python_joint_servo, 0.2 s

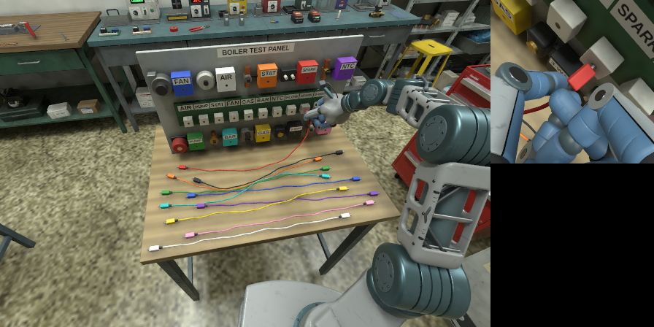R joints 47 -45 29 87 -35 28 89, 715 34 177, 47 50 -73, 50 -83 -24, 0, tips 0 -19 157, -23 0 98, 0 -14 134, -1 0 150. Torso joints 589. Base. Head 9 50. Camera 16 175 697, 64 10 -76, 15 -99 0
arm.servo_j([0.825, -0.786, 0.500, 1.517, -0.619, 0.483, 1.558])
arm.gripper.move(0.000)
arm.move_thumb(0.000, -0.019, 0.157)
arm.move_index(-0.023, 0.000, 0.098)
arm.move_middle(0.000, -0.014, 0.134)
arm.move_ring(-0.001, 0.000, 0.150)
torso.move(0.589)
base.move(0.000, 0.000, 0.000)
head.move(0.155, 0.864)

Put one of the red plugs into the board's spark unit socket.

arm.servo_j([0.825, -0.785, 0.501, 1.516, -0.619, 0.482, 1.559])
arm.move_thumb(0.000, 0.011, 0.137)
arm.move_middle(0.000, -0.011, 0.138)
arm.move_ring(0.010, 0.000, 0.143)
head.move(0.154, 0.864)
